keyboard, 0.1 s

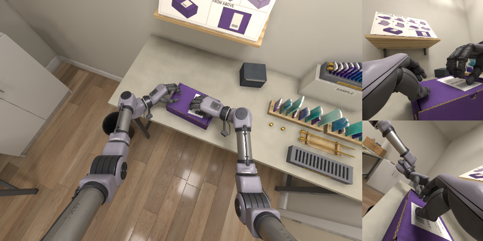R 65 719 333, -54 79 29, -70 -62 37, 23, tips 15 28 124, 22 66 125, 5 66 125, -13 67 122, -32 67 109. L -18 720 410, 81 56 15, -35 68 -65, 23, tips 16 -28 124, 22 -67 125, 5 -67 125, -11 -40 66, -27 -38 59. Base. Head 0 69. Camera 1661, 0 93 36, 100 0 0

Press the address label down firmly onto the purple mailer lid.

R> a1 f1 w1 z4 L> z19
